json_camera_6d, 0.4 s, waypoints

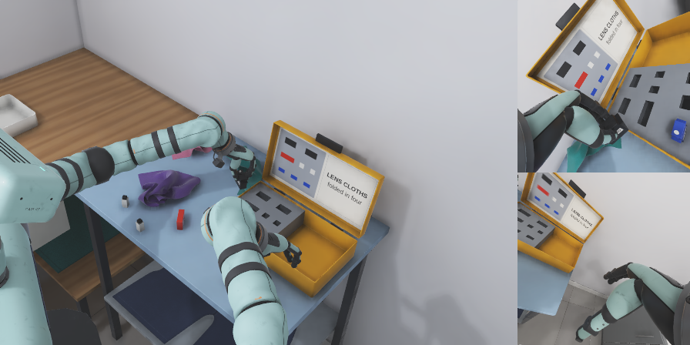R 21 186 1054, -6 76 65, 90 -25 37, 81, tips 13 -10 103, 18 89 104, 3 90 105. L -44 10 1498, -6 76 65, -91 22 -34, 15, tips 13 -23 104, 18 -50 106, 3 -51 105. Base. Camera 1910, 6 -76 -65
{"right": {"position": [0.021, 0.186, 1.054], "rotation": [-0.437, -0.604, 0.666, 0.898, -0.246, 0.365], "gripper": 0.081, "thumb": [0.013, -0.010, 0.103], "index": [0.018, 0.089, 0.104], "middle": [0.003, 0.090, 0.105]}, "left": {"position": [-0.044, 0.010, 1.498], "rotation": [0.403, 0.614, -0.678, -0.913, 0.224, -0.340], "gripper": 0.015, "thumb": [0.013, -0.023, 0.104], "index": [0.018, -0.050, 0.106], "middle": [0.003, -0.051, 0.105]}, "base": [0.000, 0.000, 0.000]}

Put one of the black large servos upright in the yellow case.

{"right": {"position": [0.021, 0.186, 1.054], "rotation": [-0.437, -0.605, 0.665, 0.898, -0.247, 0.365], "gripper": 0.081, "thumb": [0.013, -0.010, 0.103], "index": [0.018, 0.089, 0.104], "middle": [0.003, 0.090, 0.105]}, "left": {"position": [0.005, 0.018, 1.494], "rotation": [0.685, 0.504, -0.526, -0.726, 0.414, -0.549], "gripper": 0.000, "thumb": [0.015, -0.043, 0.098], "index": [0.017, -0.035, 0.100], "middle": [0.004, -0.045, 0.102]}, "base": [0.000, 0.000, 0.000]}
